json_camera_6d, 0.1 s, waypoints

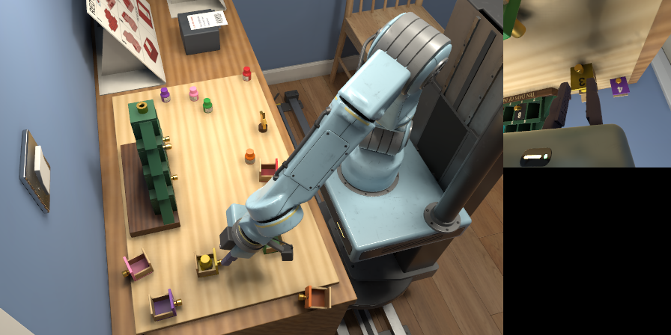R -50 183 886, -46 58 67, 13 79 -60, 26. Camera 1678, 0 -61 -79
{"arm": {"position": [-0.050, 0.183, 0.886], "rotation": [0.877, 0.190, 0.442, 0.131, 0.789, -0.600], "gripper": 0.026}}

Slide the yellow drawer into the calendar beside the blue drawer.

{"arm": {"position": [-0.055, 0.201, 0.907], "rotation": [0.877, 0.190, 0.441, 0.131, 0.790, -0.599], "gripper": 0.026}}
